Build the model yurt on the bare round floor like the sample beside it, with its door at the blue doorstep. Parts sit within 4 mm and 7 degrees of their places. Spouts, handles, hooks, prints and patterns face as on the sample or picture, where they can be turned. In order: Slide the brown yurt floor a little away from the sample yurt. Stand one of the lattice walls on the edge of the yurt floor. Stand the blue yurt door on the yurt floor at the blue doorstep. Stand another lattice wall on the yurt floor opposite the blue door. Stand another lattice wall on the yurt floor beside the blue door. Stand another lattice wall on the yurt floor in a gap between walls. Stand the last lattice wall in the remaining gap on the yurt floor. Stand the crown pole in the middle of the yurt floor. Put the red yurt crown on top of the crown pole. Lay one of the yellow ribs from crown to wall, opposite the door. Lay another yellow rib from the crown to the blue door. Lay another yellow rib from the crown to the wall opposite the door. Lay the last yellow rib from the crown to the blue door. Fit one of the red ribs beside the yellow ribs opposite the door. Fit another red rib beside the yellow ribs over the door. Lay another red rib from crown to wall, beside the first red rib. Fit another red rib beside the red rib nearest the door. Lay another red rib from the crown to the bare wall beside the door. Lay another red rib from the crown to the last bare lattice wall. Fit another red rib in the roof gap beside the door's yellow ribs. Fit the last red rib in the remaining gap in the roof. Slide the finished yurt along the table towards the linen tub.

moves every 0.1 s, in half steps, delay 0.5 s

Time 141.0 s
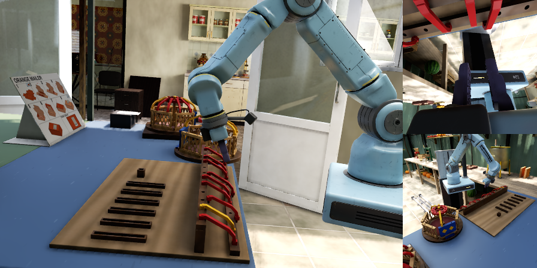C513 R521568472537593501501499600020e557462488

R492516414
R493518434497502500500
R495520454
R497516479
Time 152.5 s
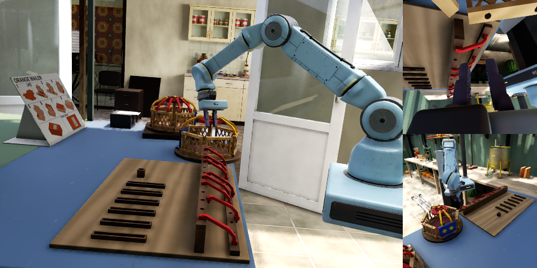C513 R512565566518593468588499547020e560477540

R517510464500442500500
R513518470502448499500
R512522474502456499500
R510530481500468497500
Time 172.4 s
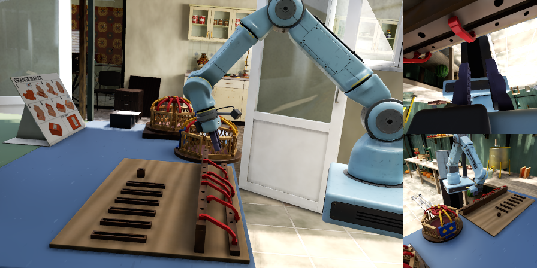C513 R519573515537592493516501599020e556466513

hold
R498510510501502502500
R494522518
R494530518
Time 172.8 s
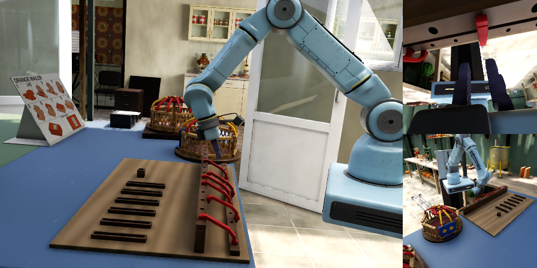C513 R520577511538592498502501600020e554468510

R495534515502500499500
R498534510
R500530506
R500518503
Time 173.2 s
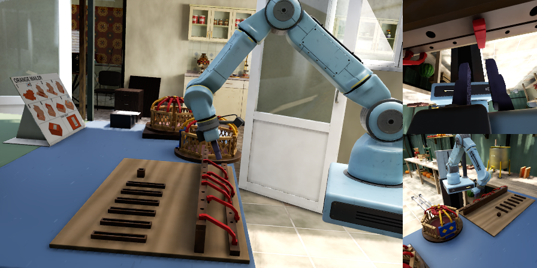C513 R519578512538593498503501600020e554468510

R500510503
hold
hold
R500500500501500502480
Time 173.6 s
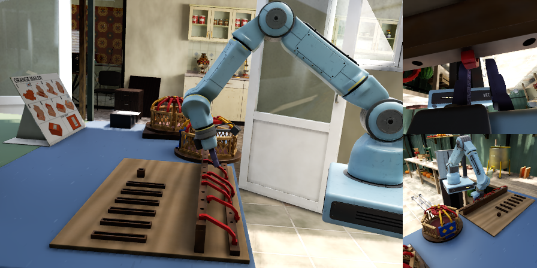C513 R519585515538592499503500600020e550473512

hold
hold
R500500500
hold
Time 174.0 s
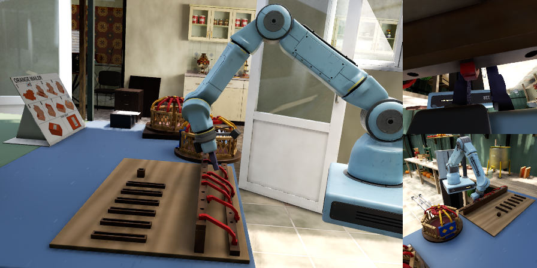C513 R519587515538592499503500600020e549475513

hold
hold
hold
R500484500
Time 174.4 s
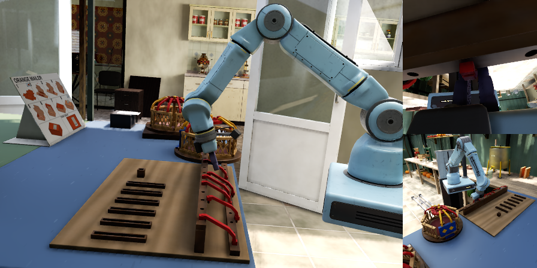C513 R519587515538593499503499600009e549475512

R501466502
R501444510500498500500
R501428526499494498500
R503422556499484498500
R506426583500474500500
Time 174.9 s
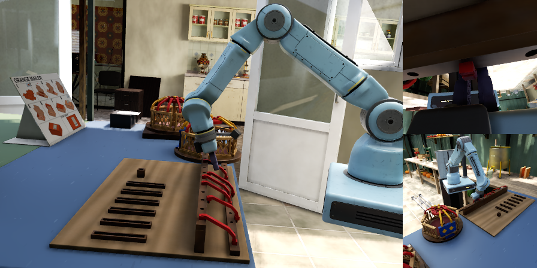C513 R519587515538593499503499600009e549475512

R505438604500468500500
R506454614500464500500
R507462618500464500500
R507464621500464500500
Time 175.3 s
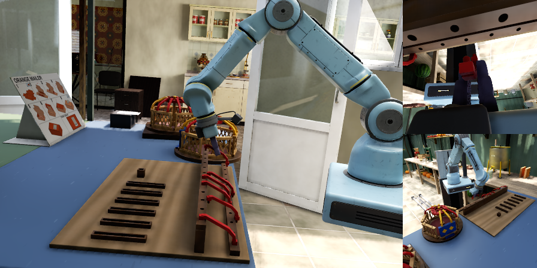C513 R519574519538593500500500600009e555468512

R506464619502462499500
R504466618502462499500
R506466619500462500500
R507466618500464500500
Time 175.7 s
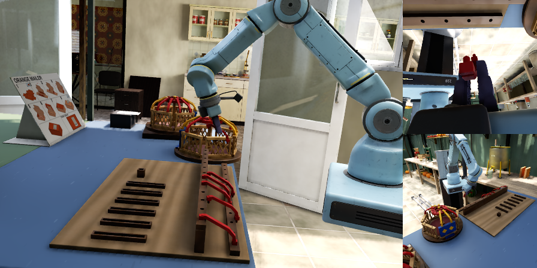C513 R520562542536593509475500597009e562462519

R506466617500464500500
R504464621501462502500
R504466621501462502500
R504472618500462500500
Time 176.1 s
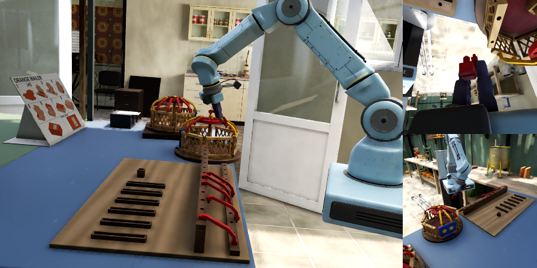C513 R521554568533593519449501586009e567462528

R504498611502464499500
R504526602502468499500
R502554572500478500500
R499568541500486500500
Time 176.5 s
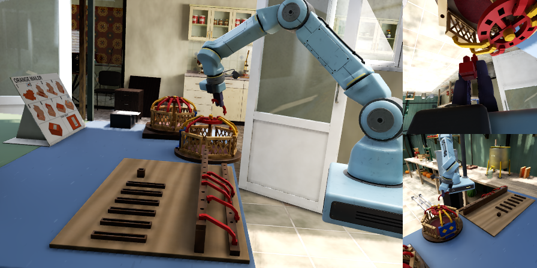C513 R522546594526593527427500569009e571464538

R497564518
R500552506501498502500
R501534502
R500516500
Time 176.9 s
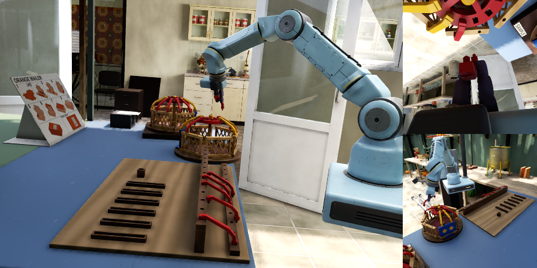C513 R523548617519593533413501549009e573472550

hold
hold
hold
R500502500
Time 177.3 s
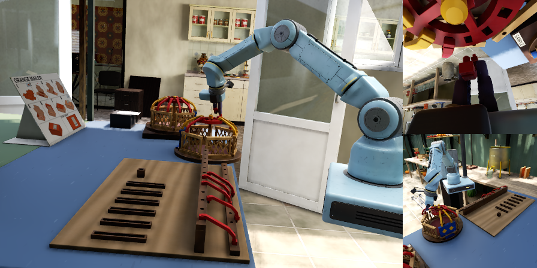C513 R523561621518592534410501545009e571479555

R500506503498500501500
R501510504496500501500
R502510506
R502510506498500501500
R502510506498502501500
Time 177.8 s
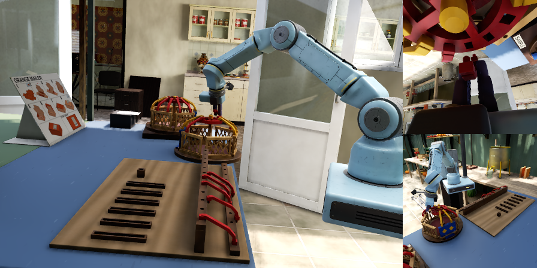C513 R523562621517592534411500545009e571480555

R501510504498502501500
R500510503498500501500
R500512500
R500512500
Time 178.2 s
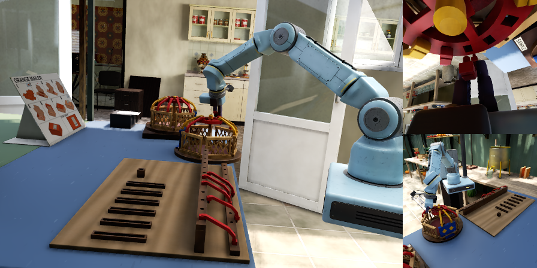C513 R524564622517593532411501545009e571481557

R500512500
R500508500
hold
hold
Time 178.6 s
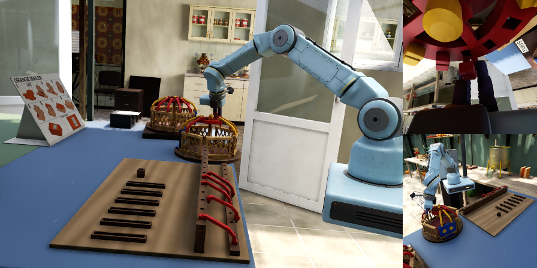C513 R524566623516594531411500545009e572483558

R500500500500500500510
R500500500500500500508
hold
hold
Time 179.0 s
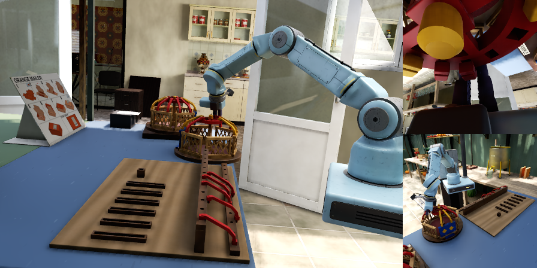C513 R524568623516594531411500545009e571484559

hold
hold
R502492499
R504482499
R504464499
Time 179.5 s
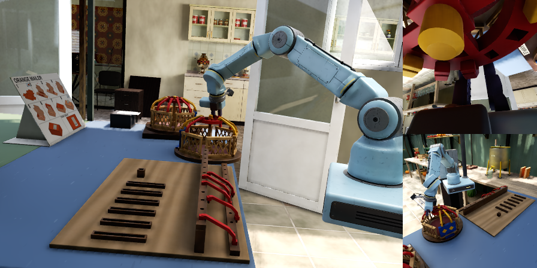C513 R524568623516594531411500545017e571484558

R502450496
R499440477500504500500
R498444454500510500500e511458470
R496462422500516500500
R496486395500522500500
R494504381500524500500
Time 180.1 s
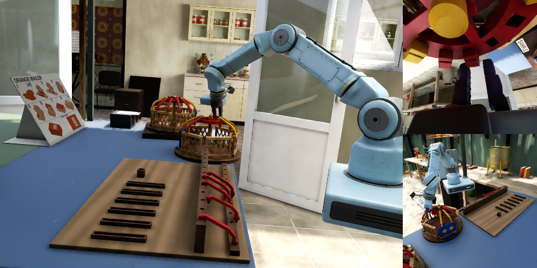C513 R524562623516594531411500545017e573480557

R494514378502524499500
R497518384502524499500
R496518379500524500500
R496518379499524498500
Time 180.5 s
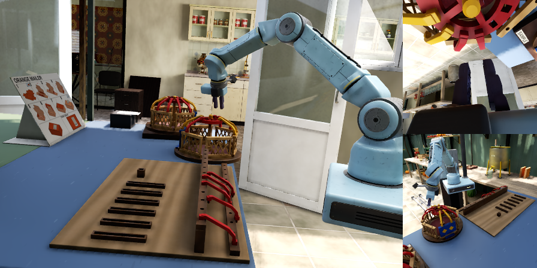C513 R524553613518594530414500551017e574472551

R494518381499524498500
R494518381500526500500
R494518378500526500503
R494520378499524498500
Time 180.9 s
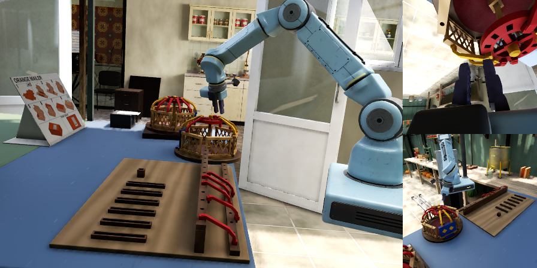C513 R523555587523593527425500566017e572464538

R493518382499524498500
R493518379500524500500
R494518378500524500500
R496518382499524498500
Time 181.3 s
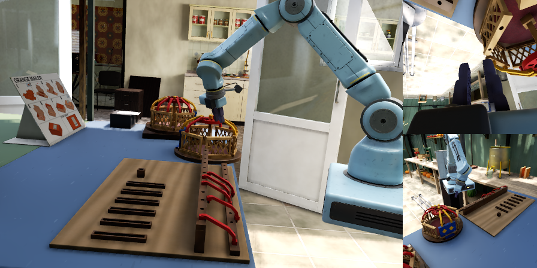C513 R522558561528593523438499579017e568460526

R496518382499524498500e482508460
R494518378500524500500e480510459
R494518378500524500500
R494518381499524498500
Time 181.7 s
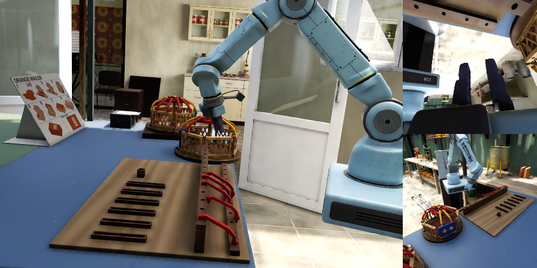C513 R521563534532593517454500589020e564459515

R493518379499524498500
R494516383500524500500
R495516390500522500500
R496518400499520498500
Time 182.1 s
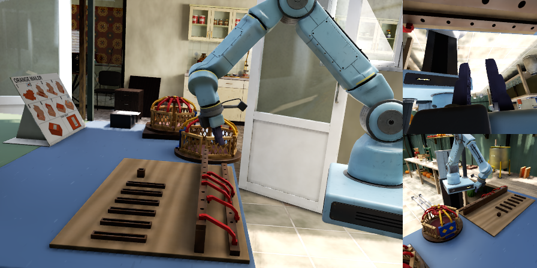C513 R520566508535593511471500596020e560461505

R496520416499516498500
R497522439500512500500
R497522457498508501500
R497518479498506501500
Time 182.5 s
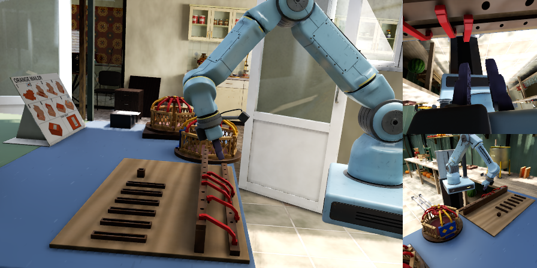C513 R519570482537593505489499599020e555464494

R499512493
hold
hold
hold
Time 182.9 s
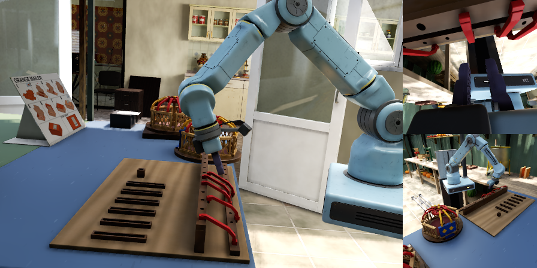C513 R518574463538592500501499600020e552469485

R498508510
R497520518
R499528520502498499500
R497532515
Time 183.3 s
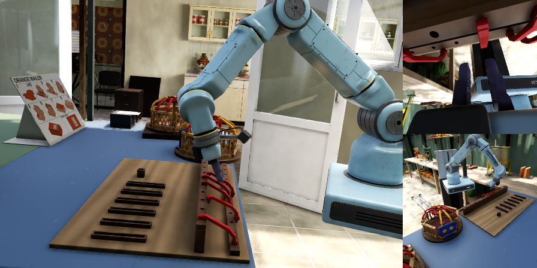C513 R518577460538593499504500600020e550470484

R498532510
R500530506
R501520502
R501510502
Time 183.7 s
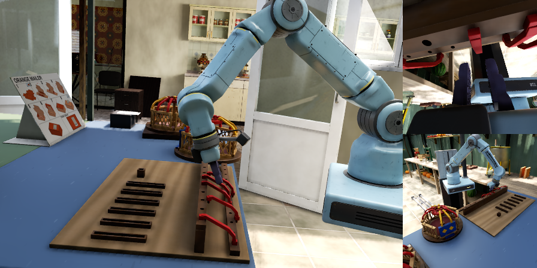C513 R517580463538593499504500600020e550471485

R500504503
hold
hold
R500500500500500500480
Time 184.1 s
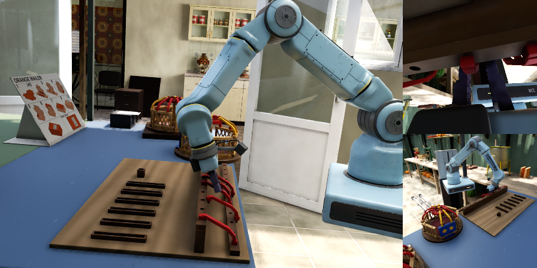C513 R517587465538592500503499600020e546476485

hold
hold
hold
hold
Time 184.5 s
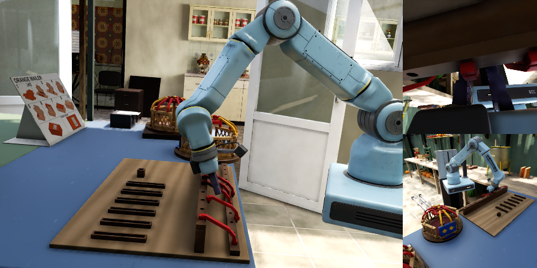C513 R517587465538592500503499600020e546477485

hold
hold
hold
R500484500
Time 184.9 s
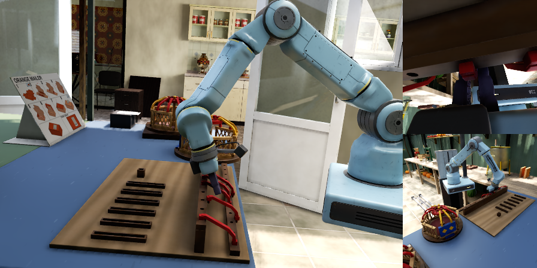C513 R517587465538592500503499600009e546477485

R500466503500502500500
R499446517498508501500
R497438540500518500500
R493442575500534500500
R491456603500548500500
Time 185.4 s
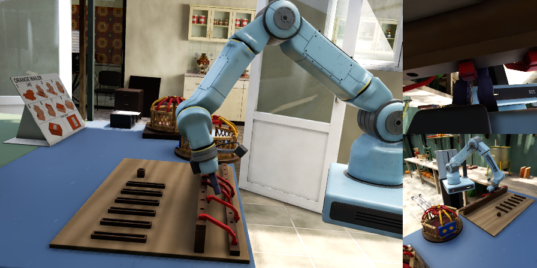C513 R517587465538592500503499600009e546477485

R492470619499554498500
R490478620499556498500
R489484621500558500500
R489486621500556500500
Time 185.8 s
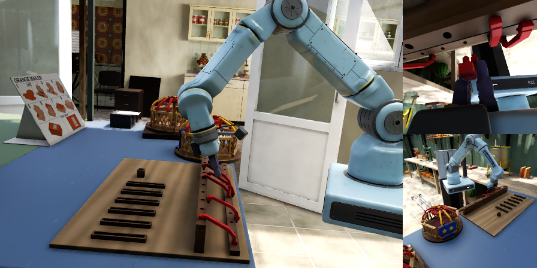C513 R517575471537593496513499599009e551470489

R489484621500556500500
R489484621500556500500
R487484622500556500500
R488486624500556500500
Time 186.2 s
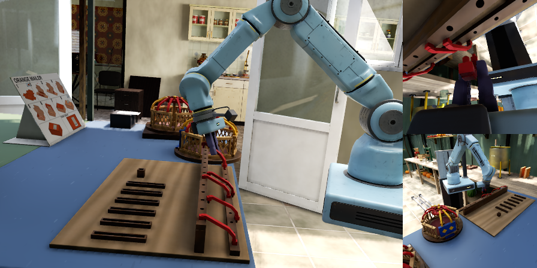C513 R514569497533592481552500586009e556465504

R487486622500556500500
R487484622500556503500
R487484622500556503500
R487484625500556500500
